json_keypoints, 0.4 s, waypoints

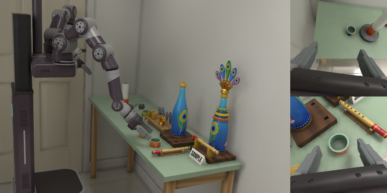R 433 -532 763, 67 -40 -63, -51 -86 0, 84. L 334 336 925, 73 -11 -67, -14 -99 1, 94. Base. Camera -247 -1876 1356, 42 87 -25, 91 -41 7
{"right": {"points": [352.4, -483.9, 838.2, 459.6, -487.1, 763.2, 406.1, -576.6, 763.1]}, "left": {"points": [246.0, 349.1, 1006.2, 325.6, 279.5, 925.8, 341.8, 392.3, 924.9]}, "base": [0.0, 0.0, 0.000]}

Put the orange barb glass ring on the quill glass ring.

{"right": {"points": [381.4, -503.9, 803.1, 485.7, -511.8, 728.0, 437.8, -592.0, 727.9]}, "left": {"points": [246.0, 349.2, 1006.0, 325.7, 279.6, 925.7, 341.8, 392.4, 924.7]}, "base": [0.0, 0.1, 0.000]}
